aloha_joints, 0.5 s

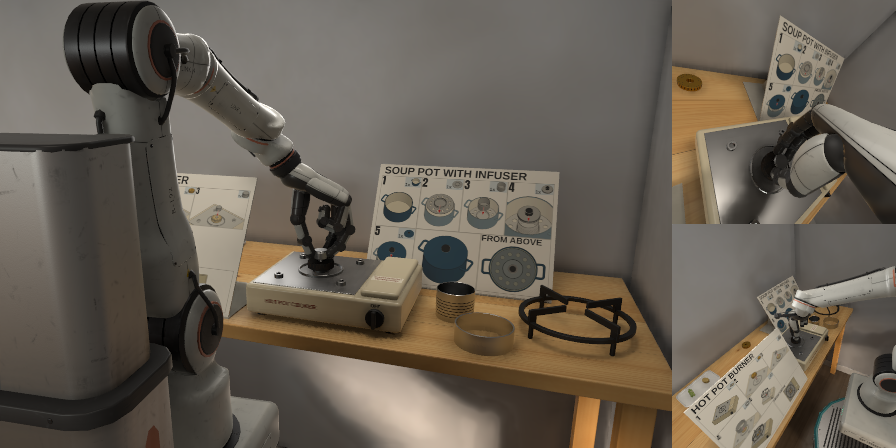R joints 0 -14 125 -55 62 58, 503 -97 122, -1 0 -100, 57 -82 -1, 19, tips 21 44 176, 34 84 178, 8 84 178, -14 60 79, -31 60 72. Torso joints 352. Base. Camera -534 -368 451, 94 22 -25, 22 -97 0
[0.001, -0.238, 2.178, -0.956, 1.080, 1.014, 0.14, 0.021, 0.044, 0.176, 0.034, 0.084, 0.178, 0.008, 0.084, 0.178, -0.014, 0.060, 0.079, -0.031, 0.060, 0.072, 0.352, 0.000, 0.000, 0.000]

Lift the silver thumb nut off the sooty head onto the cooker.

[0.000, -0.243, 2.169, -0.956, 1.094, 1.005, 0.03, 0.023, 0.061, 0.172, 0.032, 0.075, 0.175, 0.008, 0.077, 0.175, -0.014, 0.060, 0.079, -0.031, 0.060, 0.072, 0.352, 0.000, 0.000, 0.000]
